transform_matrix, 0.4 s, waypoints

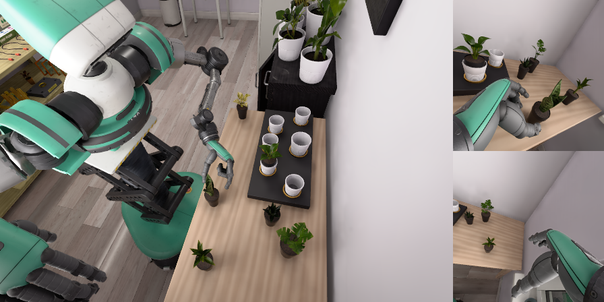R 372 -380 363, 2 14 -99, 99 -15 0, 96, tips 15 -12 123, 21 106 124, 4 106 125, -13 107 122, -28 104 102. L 420 -38 70, 7 -85 -52, -100 -8 0, 40, tips 15 -9 124, 15 -85 126, 6 -44 74, -10 -41 66, -21 -39 60. Camera 645 -356 723, -30 54 -79, 91 40 -7
right matrix: 0.147 0.989 0.021 0.372 0.979 -0.148 0.141 -0.380 0.143 0.000 -0.990 0.363; gripper: 0.096; thumb: 0.015 -0.012 0.123; index: 0.021 0.106 0.124; middle: 0.004 0.106 0.125; ring: -0.013 0.107 0.122; little: -0.028 0.104 0.102
left matrix: 0.040 -0.997 0.071 0.420 -0.522 -0.082 -0.849 -0.038 0.852 -0.004 -0.524 0.070; gripper: 0.040; thumb: 0.015 -0.009 0.124; index: 0.015 -0.085 0.126; middle: 0.006 -0.044 0.074; ring: -0.010 -0.041 0.066; little: -0.021 -0.039 0.060

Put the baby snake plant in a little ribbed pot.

right matrix: 0.141 0.990 0.023 0.372 0.980 -0.142 0.141 -0.380 0.142 0.002 -0.990 0.363
left matrix: 0.040 -0.997 0.073 0.423 -0.522 -0.083 -0.849 -0.070 0.852 -0.005 -0.524 0.060; gripper: 0.041; index: 0.015 -0.084 0.126; ring: -0.010 -0.041 0.065; little: -0.021 -0.039 0.059
